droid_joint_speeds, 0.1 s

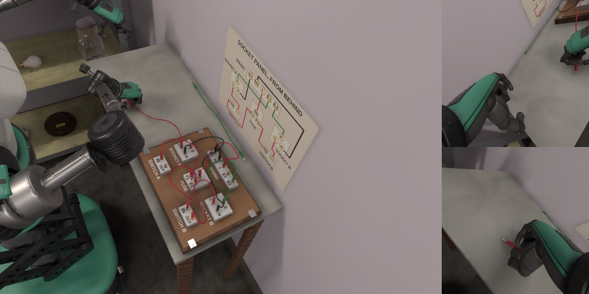R joints 124 1 -111 99 66 -57 91, 474 172 13, -2 7 -100, 93 36 1, 5, tips 18 32 106, 18 62 108, 6 43 74, -10 40 66, -21 39 60. L joints 90 87 -59 105 98 -70 -8, 520 383 139, -1 0 -100, -90 43 1, 37, tips 15 -11 112, 15 -83 113, 6 -44 74, -10 -40 66, -22 -39 60. Torso joints 152. Base. Camera 312 -644 900, 35 46 -82, 87 -48 10

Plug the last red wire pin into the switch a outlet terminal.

[-0.05, -0.03, -0.02, -0.08, -0.02, 0.03, -0.02, 0.95, 0.000, 0.000, 0.000, 0.000, 0.000, 0.000, 0.000, 0.000, 0.000, 0.000, 0.000, 0.000, 0.000, 0.000, 0.000, 0.00, 0.00, 0.00, 0.00, 0.00, 0.00, 0.00, 0.60, 0.000, 0.000, 0.000, 0.000, 0.000, 0.000, 0.000, 0.000, 0.000, 0.000, 0.000, 0.000, 0.000, 0.000, 0.000, 0.000, 0.000, 0.000, 0.00]
